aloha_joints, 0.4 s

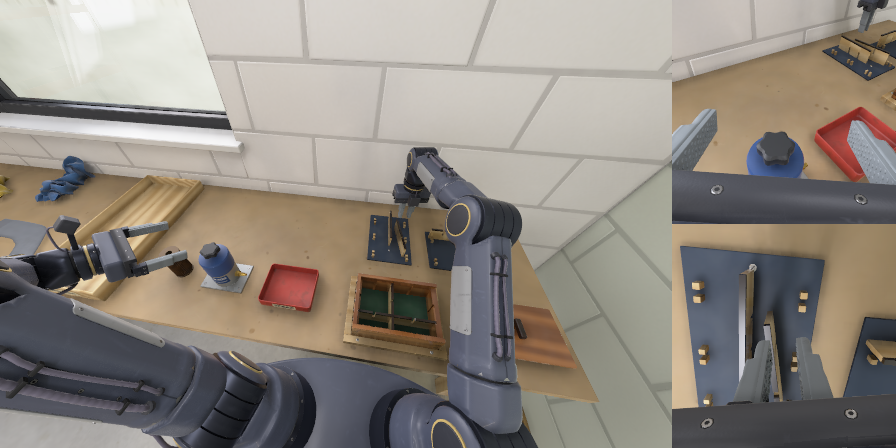R joints -10 62 -7 41 -13 79 0, 659 -153 97, 0 0 -100, 16 -99 0, 20. L joints 68 4 -5 104 57 89 48, 325 448 252, 75 -55 -36, -60 -80 -3, 110. Torso joints 498. Base. Camera 51 13 672, 67 10 -74, 14 -99 0
[1.191, 0.061, -0.080, 1.815, 0.992, 1.560, 0.845, 1.00, -0.181, 1.082, -0.129, 0.721, -0.234, 1.385, 0.003, 0.18, 0.498, 0.000, 0.000, 0.000]

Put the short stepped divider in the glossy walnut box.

[1.192, 0.061, -0.080, 1.816, 0.992, 1.560, 0.845, 1.00, -0.199, 1.006, -0.134, 0.873, -0.239, 1.313, 0.027, 0.18, 0.499, 0.000, 0.000, 0.000]
